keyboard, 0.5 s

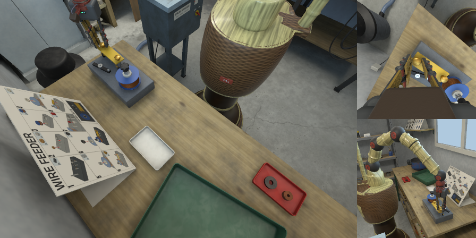R -342 545 650, -1 100 0, 99 1 -11, 30. Camera 1438, 2 90 44, 100 -2 0

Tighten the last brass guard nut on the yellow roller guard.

> r10 z6
